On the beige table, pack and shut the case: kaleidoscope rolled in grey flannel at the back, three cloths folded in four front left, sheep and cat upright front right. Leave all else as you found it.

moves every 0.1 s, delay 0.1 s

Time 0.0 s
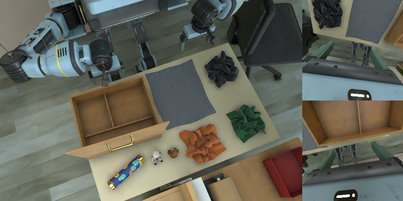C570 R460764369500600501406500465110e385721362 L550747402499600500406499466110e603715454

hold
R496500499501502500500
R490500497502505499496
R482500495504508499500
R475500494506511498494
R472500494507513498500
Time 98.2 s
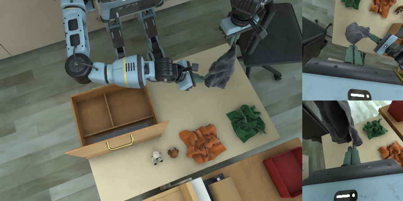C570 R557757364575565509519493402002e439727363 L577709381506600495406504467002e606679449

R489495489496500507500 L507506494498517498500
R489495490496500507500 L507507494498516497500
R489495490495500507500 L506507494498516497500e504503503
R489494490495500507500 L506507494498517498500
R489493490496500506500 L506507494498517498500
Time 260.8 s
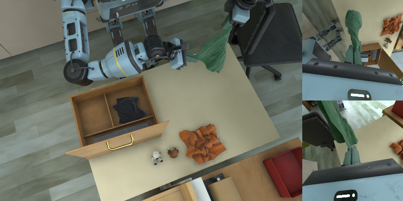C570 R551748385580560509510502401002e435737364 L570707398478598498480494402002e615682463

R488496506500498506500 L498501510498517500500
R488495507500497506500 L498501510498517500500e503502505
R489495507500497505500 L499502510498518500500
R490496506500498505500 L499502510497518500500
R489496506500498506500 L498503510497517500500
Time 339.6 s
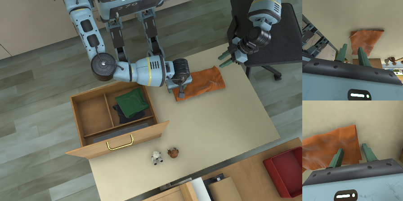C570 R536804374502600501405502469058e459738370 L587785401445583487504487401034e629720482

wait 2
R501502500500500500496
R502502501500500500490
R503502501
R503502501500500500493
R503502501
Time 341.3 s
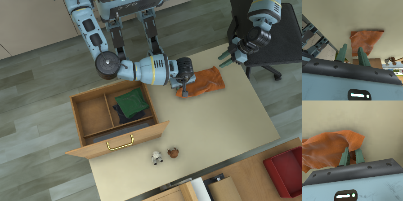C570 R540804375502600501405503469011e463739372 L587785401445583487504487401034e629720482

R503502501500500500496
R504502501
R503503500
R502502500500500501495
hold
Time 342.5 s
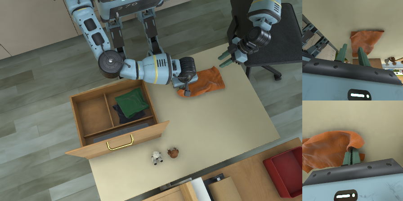C570 R542804376502600501405502469003e465739373 L587785401445583487504487401034e629720482

R497492497500500498500
R495484495501500497500
R492479494501500496500
R491478494502500496500e482489490
R489479494502500496500e480489490
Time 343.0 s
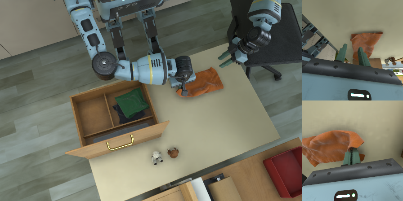C570 R539796373508600503405508470003e458735369 L587785401445583487504487401034e629720482

R488480494502500495500e478492491
R487480494502500495500
R486481494502500495500
R486482494502500495500
R486482494502500495500
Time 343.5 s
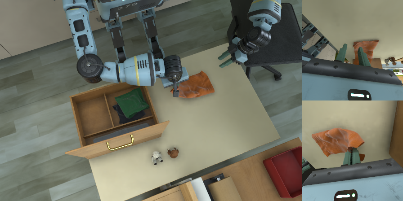C570 R532785370517598506406518470003e446732365 L587785401445583487504487401034e629720482

R485483493502500496500
R484484493502500496500
R483484493502500495500
R482484493502500495500
R483485494502500496500
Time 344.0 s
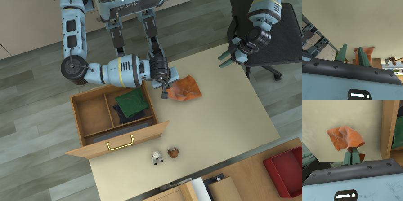C570 R523775366526596510408528471003e432730363 L587785401445583487504487401034e629720482

R483487493501500496500e476495499
R482488493501500496500e475495500
R480488493502500496500
R480488493502500496500
R484492494501500497500
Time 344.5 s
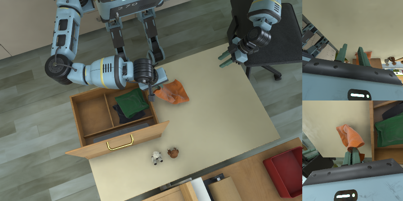C570 R512768362534593512411536472003e419729363 L587785401445583487504487401034e629720482

R489495496501500498500
R495497498
hold
hold
hold
hold
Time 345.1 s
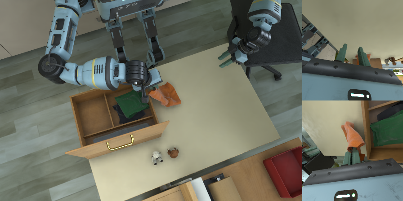C570 R510767361535593513411537472003e416729363 L587785401445583487504487401034e629720482

hold
R495498498500500499500
R490495496
R485494494501500498500
R481495493501500497500
R479498492501500498500
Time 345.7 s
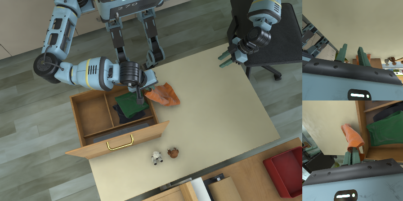C570 R503765358538592513413540473003e409729365 L587785401445583487504487401034e629720482

R479501492501499499500
R479503492501499499500
R479505492500500499500e479500507
R479507493
R480509493
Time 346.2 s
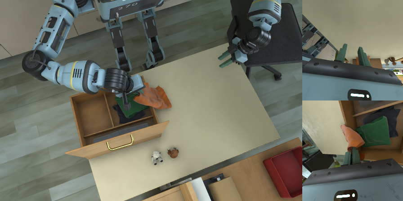C570 R492767354539591514413542473003e398730368 L587785401445583487504487401034e629720482

R481512494
R482513494
R481513493
R481513493
R481513494500500501500
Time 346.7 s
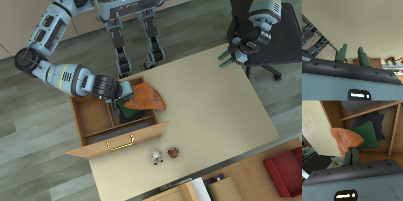C570 R481774350539591514413542473003e390732372 L587785401445583487504487401034e629720482

R480513494
R480512493499500502500
R481511493499500502500
R480510493499500503500
R479509493499500503500e490496506
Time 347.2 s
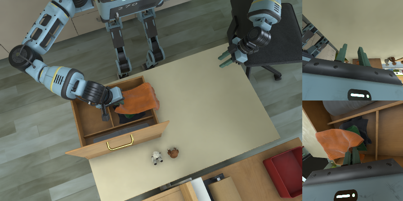C570 R470780346536592513412538472003e384734376 L587785401445583487504487401034e629720482

R478508493499500503500
R477507493499500504500
R477507493499500504500
R478507492498500504500
R478506491498500504500
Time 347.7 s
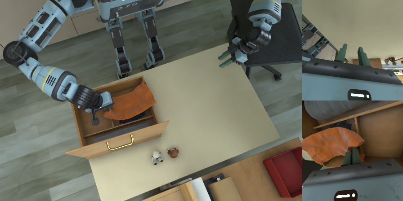C570 R458784342529595511410531471003e378732379 L587785401445583487504487401034e629720482

R479505492499500504500
R483504494499500503500
R487503496499501503500
R493501497
R498500499
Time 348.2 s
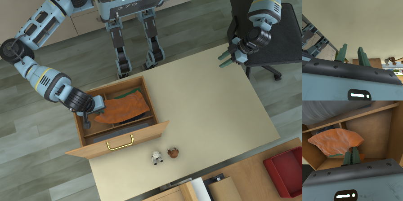C570 R450786339524597509408526471003e376732381 L587785401445583487504487401034e629720482

hold
hold
R503496501499499501500
R506492501499499503500
R510489502498499506500
R513487504497499508500
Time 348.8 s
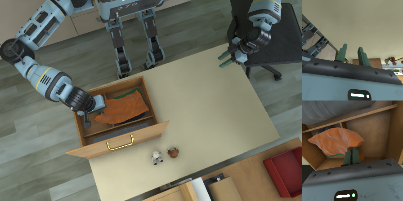C570 R451784340521597508407522470003e378731379 L587785401445583487504487401034e629720482

R514486506497498508500
R515487506498498507500
R516489506498498507500e517493488
R517490506497498507500e520492487
R518493507497498507500
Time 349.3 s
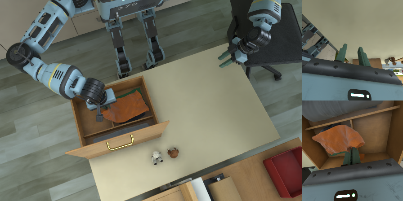C570 R460777343507600503406508466003e388728372 L587785401445583487504487401034e629720482

R519496508497498507500
R519498507497498507500
R519499508497497508500
R518500508497497508500
R518502507497498507500
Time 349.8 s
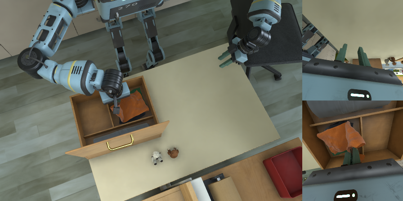C570 R470775347493600497408492461003e401727366 L587785401445583487504487401034e629720482

R518506507497498506500
R518510507497498506500
R516512507496498507500e525500494
R515513506497498506500e524495495
R514514505497499505500e523493496
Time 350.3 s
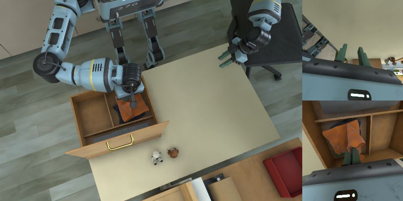C570 R479780351481598490411478459003e415726363 L587785401445583487504487401034e629720482

R512515505497499505500e522498497
R512516505497499505500
R512516504497500505500
R510513504498500504500
R507509503499500503500
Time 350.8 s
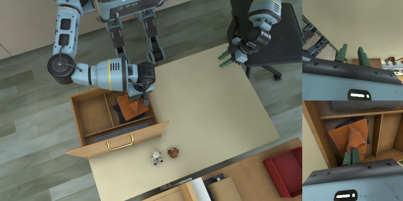C570 R486788354472595485414468459003e426728362 L587785401445583487504487401034e629720482

R503505501
hold
R500500500
hold
R500500501500500500513
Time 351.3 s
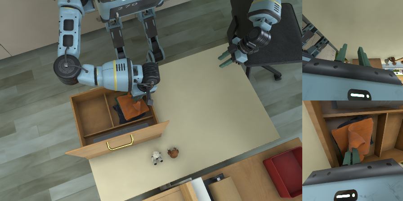C570 R487790354470594484415466460003e428729362 L587785401445583487504487401034e629720482

R502502501500502499500
R503504501501503498509
R503504501502502496500
R502504501504501493500
R504503502505500489500
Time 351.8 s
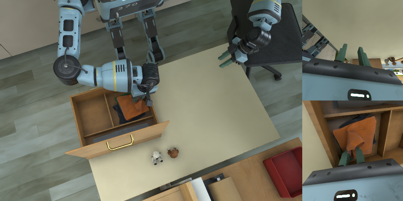C570 R489792355476596488412473461018e426731363 L587785401445583487504487401034e629720482

R505501502506500486500
R506500502507500486500
R507500502507500486500
R508499502507500485500e482503503
R508499502507500485500e481505504
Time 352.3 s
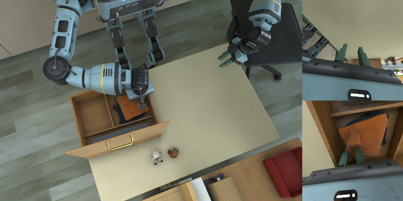C570 R492792356502600501408503460018e415734364 L587785401445583487504487401034e629720482

R507498502506500486500e482508505
R507496502506500486500e484507505
R505492502506500489500
R502487501504500493500
R498479499502500496500
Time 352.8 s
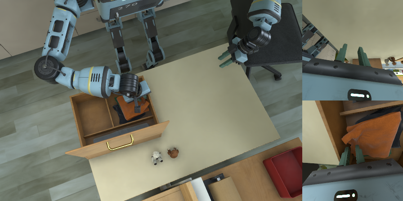C570 R495788357524596512411526462018e407736366 L587785401445583487504487401034e629720482

R494471498
R489465497499500502500
R487464497498500504500
R491477498
R497493499
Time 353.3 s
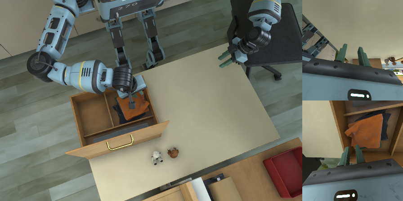C570 R490772355522597510411524461018e404729366 L587785401445583487504487401034e629720482

hold
hold
R497498500499498500500 L499497497498503499500
R493494500498495501500 L498495493495507499500
R488491499498493501500 L497493490492511498500
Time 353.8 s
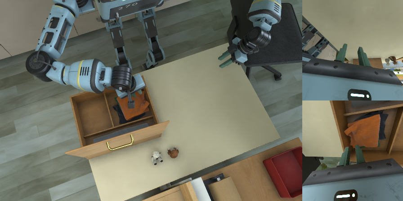C570 R489771355521597510412523458018e403728366 L587784399445583487498483401034e629720480

R485489499497491502500 L496492488490513498503
R483488499496490502500 L496490487488514498500
R484488500497490501503 L496491487488515498500
R484488500497490501500e488490504 L496491486489515498500
R484489499496490502500 L495491487489514498500
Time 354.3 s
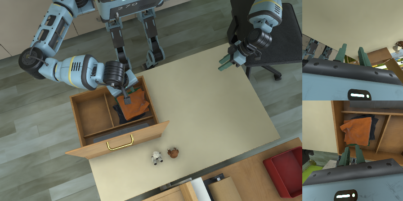C570 R480764355517598507421518441018e398724368 L585779392445582484472464411037e628720476

R484489498496490502500 L495491487489515498500
R484490500497490502500 L496493487489515498500
R484489499497491502500 L496493487489514498500
R485489499497491501500 L496493487489514498503
R484490499497490501500 L497493487489514497500e497497489
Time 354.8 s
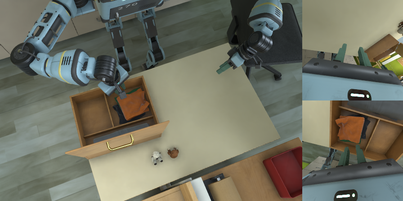C570 R472758354514599504433512427021e392721370 L582775385444581482448449432040e627720470

R484490499496490502500 L496493487488514497500e497497489
R484490499496491502500 L495493486488514497500
R484491499497490502503 L496495487489514497500
R484491498497490502500 L496494487489514497500
R484491499496490502500 L496495487489514497500
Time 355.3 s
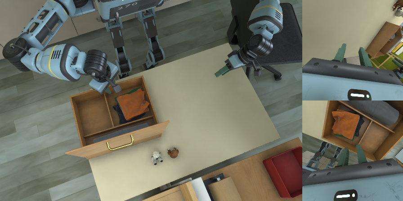C570 R463753353510599499448505415024e386718373 L580771378444580480429441461040e625720465

R484491499496490501500 L495495487488514497500
R485492499497490501500 L496495487488514497503
R484492499497491502500 L496495487489514497500
R484492499497491502500 L496496487489513497500
R485492499496490501500 L496496487488513497500e496499489
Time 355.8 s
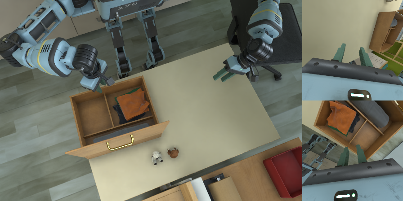C570 R454748353508599494465497406024e380717377 L578769371443579477420441495043e623722459

R485492499496490501500 L496496487488514496500
R484493499497491502500 L496496487489514496500
R484493499497491502503 L495497487489514496500
R485493499496490502500 L496497486488513496500
R485493499496490502500 L496497487488513496500
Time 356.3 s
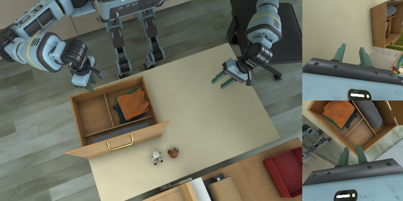C570 R445744352507599488483490402027e374716382 L576767363443578474419450529043e621722453

R484494499497490501500 L496499487488514496500
R484494498497490501500 L496499487488514496503
R485494498497491502500 L496500487489513496500
R485494499496490502500 L496499487489513496500
R485495499496490501500 L496500487488513496500
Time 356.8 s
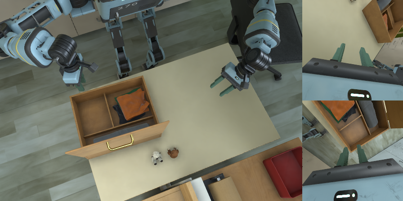C570 R437741351507598483502483401027e367716387 L574766356442577472427466559046e618725448

R484495499496491501503 L496500487488514495500e494500490
R484495499497491502500 L496500487488514495500
R485495499497490502500 L495499487488513495500
R485495499497490501500 L496500487488513495500
R486496499497491501500 L496500487489513496500
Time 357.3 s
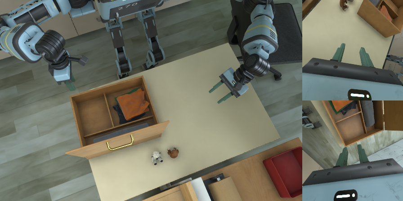C570 R428738351509597478521477405030e362716394 L571766349442575469443489581046e614726442

R488497499497492501500 L497500489491510497500
R492498499498494501500 L497500493493507497500
R496499500 L499500497
L500500499499501500500
hold
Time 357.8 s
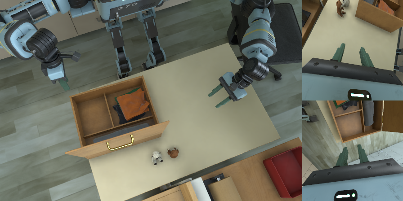C570 R424737350509597476530475408030e359716398 L570766345441574468452500588046e612727440

hold
R500500500499500500500
B505495500
B512487500
B519479500
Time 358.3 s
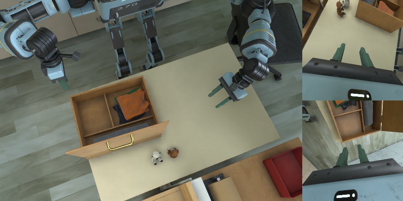C570 R424736348509596475530473408030e357716395 L570766343441574468452500588046e611728437

R498503496501500500500 B522475499
B521476499
B516482500
B508491500
hold
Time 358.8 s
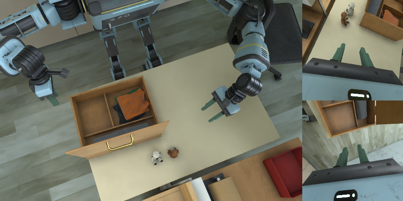C570 R416737334509597476530474408030e351716382 L562766329441575469453500588046e604727424

B500500500
hold
B502498500
B503497500
B503496500
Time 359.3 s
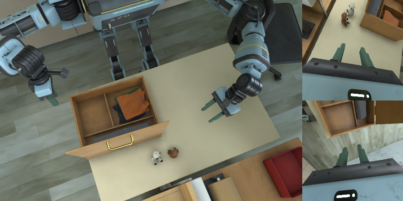C570 R416737334509597476530474408030e350716382 L562766329441574468453500588046e604728423

B504496500
B504495500
B505494500
B505494500
B506494500
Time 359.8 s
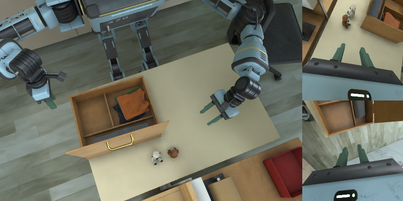C570 R414737331509597476530474408030e349716379 L560766326441574468453500588046e602728420

B506494500
B506493500
B506493499
R499500500 B507492499
B507492500
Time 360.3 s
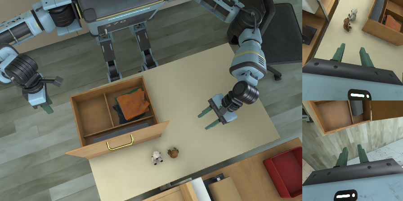C570 R411737326509597476529474408030e346716374 L557766321441574468453500588046e599728415

B507492500
B507492500
B507492500
B507492500
B507493500
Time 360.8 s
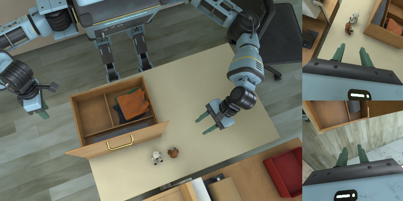C570 R408737321509597476529474408030e343716369 L554766316441574468453500588046e597728410

B507493500
B507493500
B506493500
B506493500
B506493500
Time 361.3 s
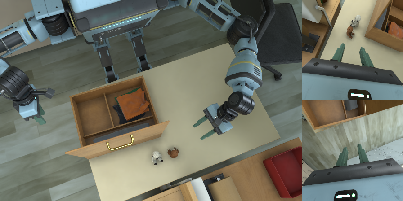C570 R406737316509597476529474408030e341716364 L552766311441574468453500588046e594728405

B505494500
B504495500
B504495500
B504496500
B504496500
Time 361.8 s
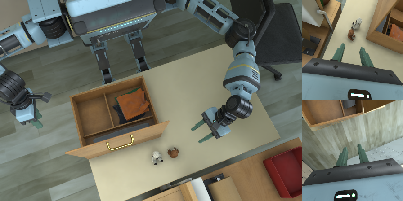C570 R404737313509597476529474408030e339716361 L550766308441574468453500588046e592728402

B503497499
B502498500
B501498500
hold
hold
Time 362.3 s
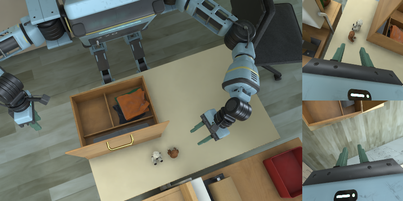C570 R403737312509597476529474408030e338716360 L549766306441574468453500588046e592728400

hold
hold
hold
hold
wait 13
L497503497500501500500
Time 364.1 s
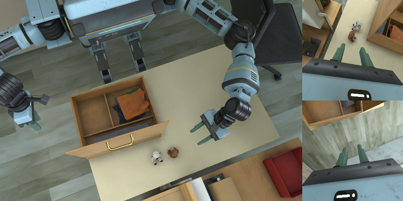C570 R403737312509597476529474408030e338716360 L549766306441574468453500588046e592728400

L493507493500503500500
L489512489500505500500
L486515486500506500500
L484517486500506500500
L484518488500506500500
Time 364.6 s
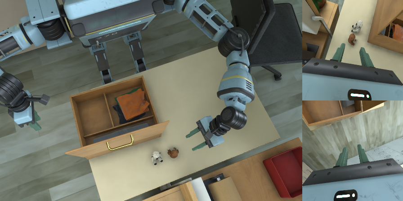C570 R403737312509597476529474408030e338716360 L543773300438574474461500592046e583731392

L484518490500507500500
L484517492500506500500
L483518493
L483519494500501500500
L483520495
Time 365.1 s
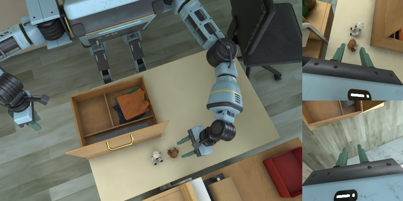C570 R403737312509597476529474408030e338716360 L534783296436574479469499595046e573736384

L484519495
L487515496e491504495
L491511498
L495505499499500499500
hold
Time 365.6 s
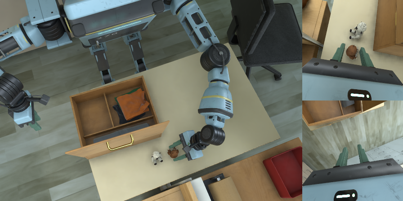C570 R403737312509597476529474408030e338716360 L528790294436574479469500595046e569739382

L500501500500500500500
L501501500
hold
L500499500500500500496
hold
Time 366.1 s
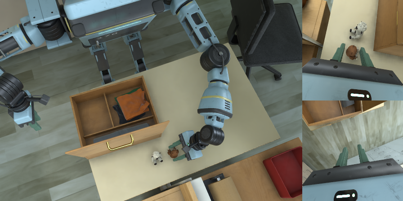C570 R403737312509597476529474408030e338716360 L528790294436574479469500595043e569739382

L500500499500500500496
hold
hold
L500500500500500500496
hold
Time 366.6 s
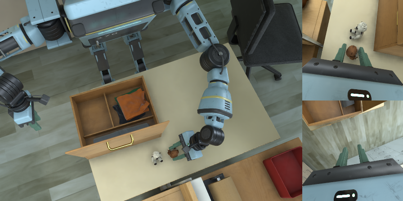C570 R403737312509597476529474408030e338716360 L528790294436574479469500595035e568739382

L500500500500500500496
hold
L500500500500500500496
hold
L500500500500500500496
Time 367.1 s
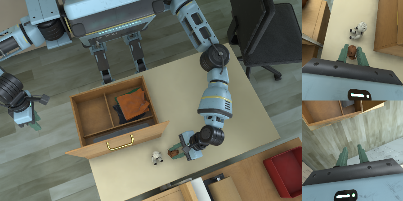C570 R403737312509597476529474408030e338716360 L528790294436574479469500595027e568739382

hold
L500500500500500500496
hold
L500500500500500500496
hold
